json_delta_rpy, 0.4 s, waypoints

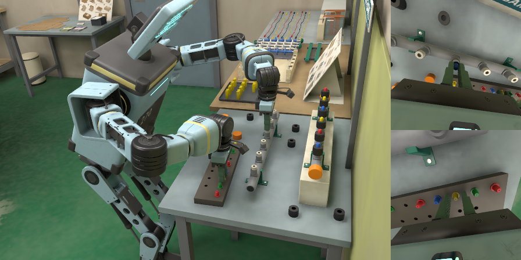R 450 -171 41, 0 0 -100, 5 -100 0, 26. L 563 83 118, 1 0 -100, 5 -100 0, 12. Base. Camera 773 -1207 855, -32 81 -49, 94 33 -8

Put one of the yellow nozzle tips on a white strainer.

{"right": {"position": {"x": 0.1, "y": 0.0, "z": 2.0}, "rotation": {"roll": 0.1, "pitch": 0.1, "yaw": 0.0}, "grip": 0.08}, "left": {"position": {"x": 0.0, "y": 0.0, "z": 1.9}, "rotation": {"roll": -0.1, "pitch": 0.0, "yaw": 0.1}, "grip": 0.28}}
